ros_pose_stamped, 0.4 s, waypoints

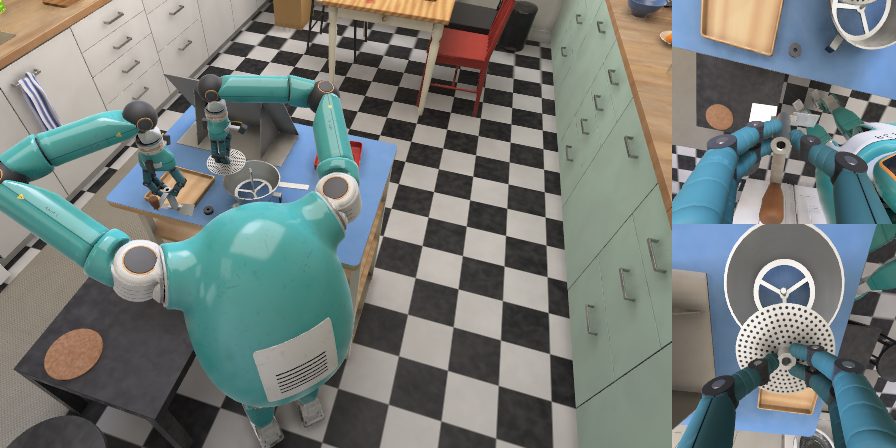R 466 -67 171, 2 1 -100, -82 58 -1, 8, tips 0 -13 145, 12 13 146, -12 12 146. L 338 122 219, -1 -1 -100, -58 -82 1, 8, tips 0 13 144, 12 -10 145, -12 -13 146. Base. Camera -565 132 1031, 56 -33 -76, -47 -88 3
right_pose: {position: {x: 0.4659, y: -0.0673, z: 0.1714}, orientation: {x: -0.459, y: 0.889, z: -0.002, w: 0.010}}
right_gripper: {position: 0.0083}
right_thumb: {thumb_x: 0.0000, thumb_y: -0.0128, thumb_z: 0.1449}
right_index: {index_x: 0.0115, index_y: 0.0134, index_z: 0.1461}
right_middle: {middle_x: -0.0115, middle_y: 0.0117, middle_z: 0.1462}
left_pose: {position: {x: 0.3384, y: 0.1216, z: 0.2186}, orientation: {x: 0.953, y: -0.303, z: -0.003, w: 0.006}}
left_gripper: {position: 0.0078}
left_thumb: {thumb_x: 0.0000, thumb_y: 0.0131, thumb_z: 0.1443}
left_index: {index_x: 0.0115, index_y: -0.0100, index_z: 0.1454}
left_middle: {middle_x: -0.0115, middle_y: -0.0134, middle_z: 0.1461}
base: {forward: 0.0000, left: 0.0000, turn_left: 0.000}

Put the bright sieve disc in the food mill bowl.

right_pose: {position: {x: 0.4235, y: -0.1271, z: 0.1760}, orientation: {x: -0.459, y: 0.889, z: 0.000, w: 0.004}}
right_gripper: {position: 0.0000}
right_thumb: {thumb_x: 0.0000, thumb_y: 0.0004, thumb_z: 0.1389}
right_index: {index_x: 0.0115, index_y: 0.0037, index_z: 0.1419}
right_middle: {middle_x: -0.0115, middle_y: 0.0017, middle_z: 0.1420}
left_pose: {position: {x: 0.3385, y: 0.1216, z: 0.2186}, orientation: {x: 0.953, y: -0.303, z: -0.004, w: 0.005}}
left_gripper: {position: 0.0000}
left_thumb: {thumb_x: 0.0000, thumb_y: -0.0041, thumb_z: 0.1362}
left_index: {index_x: 0.0115, index_y: -0.0010, index_z: 0.1415}
left_middle: {middle_x: -0.0115, middle_y: 0.0065, middle_z: 0.1361}
base: {forward: -0.0001, left: 0.0000, turn_left: 0.000}
